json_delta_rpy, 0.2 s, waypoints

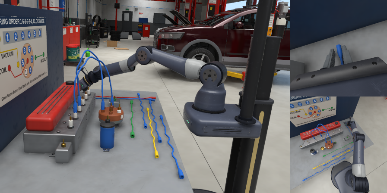R 812 -351 851, 81 0 -59, 0 -100 0, 23. Base. Camera 456 1227 1293, -6 -96 -27, -100 5 6

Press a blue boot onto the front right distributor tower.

{"arm": {"position": {"x": 8.1, "y": 0.2, "z": -11.5}, "rotation": {"roll": 0.0, "pitch": -0.4, "yaw": 0.2}}, "base": {"forward": 0.1, "left": 0.0, "turn_left": 0.0}}
